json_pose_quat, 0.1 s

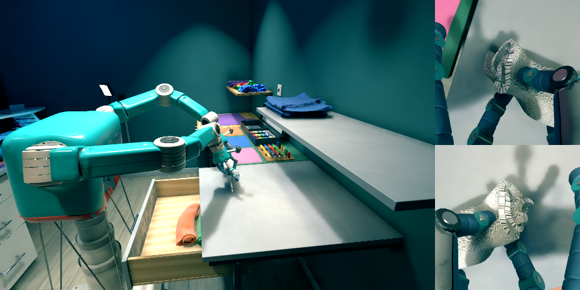R 601 14 840, 36 -2 -93, -91 -24 -34, 9, tips 0 -24 121, 75 0 122, 0 -2 122, -80 0 120. L 628 221 839, 35 -7 -94, 83 -45 34, 9, tips 0 22 122, 76 0 122, 0 0 120, -75 0 122. Base. Camera 406 -882 1298, 15 93 -33, 98 -17 -3
{"right": {"position": [0.601, 0.014, 0.840], "rotation": [0.105, -0.772, 0.609, -0.148], "gripper": 0.009, "thumb": [0.000, -0.024, 0.121], "index": [0.075, 0.000, 0.122], "middle": [0.000, -0.002, 0.122], "ring": [-0.080, 0.000, 0.120]}, "left": {"position": [0.628, 0.221, 0.839], "rotation": [0.121, 0.840, 0.512, 0.134], "gripper": 0.009, "thumb": [0.000, 0.022, 0.122], "index": [0.076, 0.000, 0.122], "middle": [0.000, 0.000, 0.120], "ring": [-0.075, 0.000, 0.122]}, "base": [0.000, 0.000, 0.000]}

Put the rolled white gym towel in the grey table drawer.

{"right": {"position": [0.579, 0.002, 0.859], "rotation": [0.100, -0.773, 0.610, -0.145], "gripper": 0.000, "thumb": [0.000, 0.002, 0.107], "index": [0.076, 0.000, 0.122], "middle": [0.000, -0.034, 0.086], "ring": [-0.084, 0.000, 0.118]}, "left": {"position": [0.604, 0.210, 0.857], "rotation": [0.119, 0.838, 0.516, 0.128], "gripper": 0.000, "thumb": [0.000, -0.007, 0.104], "middle": [0.000, 0.032, 0.087]}}
